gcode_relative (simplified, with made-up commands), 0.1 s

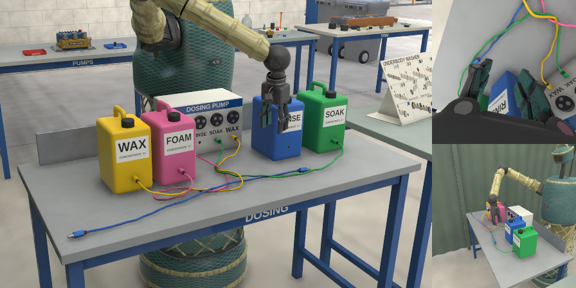R 731 -90 172, -12 11 -99, -95 -32 8, 55. Base. Camera 2030 -1114 719, -80 49 -35, 52 85 1

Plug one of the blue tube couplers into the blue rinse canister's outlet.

G91 G1 X8.1 Y8.9 Z-9.1 A0.3 B-0.6 C-4.2 S55.5
